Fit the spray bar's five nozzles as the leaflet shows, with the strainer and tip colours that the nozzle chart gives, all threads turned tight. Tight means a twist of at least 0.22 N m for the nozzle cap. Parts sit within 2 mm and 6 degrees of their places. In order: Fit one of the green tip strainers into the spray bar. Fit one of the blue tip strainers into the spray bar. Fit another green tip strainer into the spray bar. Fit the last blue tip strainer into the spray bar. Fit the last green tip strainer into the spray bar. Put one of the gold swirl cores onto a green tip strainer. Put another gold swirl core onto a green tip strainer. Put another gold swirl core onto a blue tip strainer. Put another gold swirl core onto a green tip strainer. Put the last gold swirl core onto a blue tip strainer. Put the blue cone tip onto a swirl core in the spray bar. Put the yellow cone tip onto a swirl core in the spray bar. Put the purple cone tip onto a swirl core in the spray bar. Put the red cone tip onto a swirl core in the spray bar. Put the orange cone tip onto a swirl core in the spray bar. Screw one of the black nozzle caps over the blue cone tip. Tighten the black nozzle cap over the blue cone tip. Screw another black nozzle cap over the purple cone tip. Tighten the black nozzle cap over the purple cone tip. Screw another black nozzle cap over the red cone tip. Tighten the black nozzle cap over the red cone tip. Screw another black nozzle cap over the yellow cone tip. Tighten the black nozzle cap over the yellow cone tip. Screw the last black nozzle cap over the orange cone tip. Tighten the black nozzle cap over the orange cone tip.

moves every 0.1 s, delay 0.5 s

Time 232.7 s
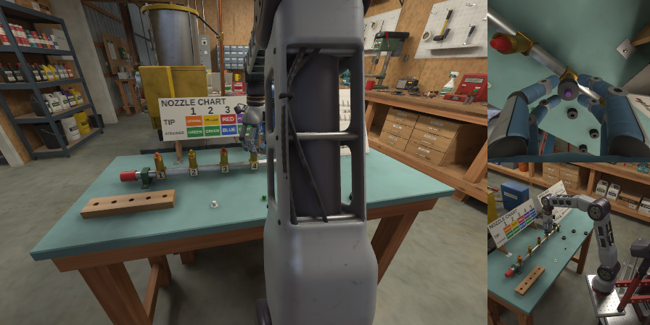C528 R512566410500600500544500590026t518479646i518521647m482522646r482478647e519483318 E453527

R500499500500442501500
R500500500500442500500
R500501500500442500500
R500500500500442500500
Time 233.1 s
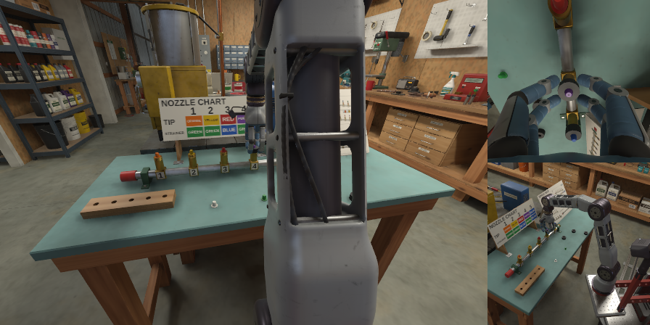C528 R512566410500600500465500594026t518479646i518521647m482522646r482478647e519482318 E453527

R500500500500442501500
R500500500501442501500
R500500500501442500500
R500500500501442500500
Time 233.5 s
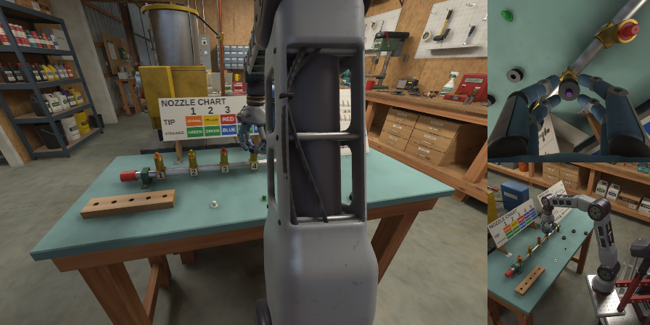C528 R512566410500600500409500540026t518479646i518521647m482522646r482478647e519482318 E453527

R500500500500441500500
R500500500500441500500
R500500500500445500500
R500500500500465500500
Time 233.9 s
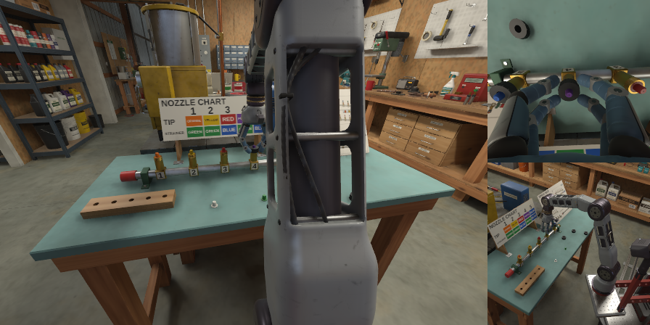C528 R512566410499600500408499462026t518479646i518521647m482522646r482478647e519482317 E453527

R500500500500485500500
hold
R500500500
hold
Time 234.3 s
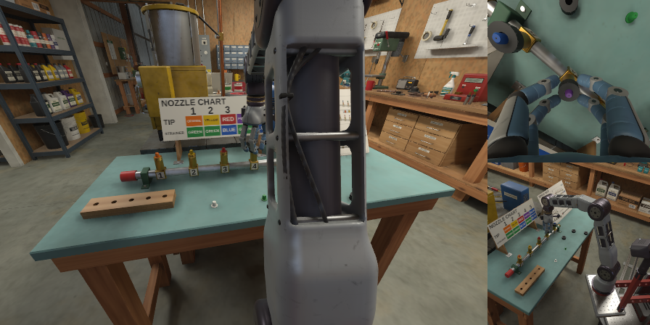C528 R512566410500600500464500407026t518479646i518521647m482522646r482478647e519482318 E453527

hold
hold
R500501500
hold
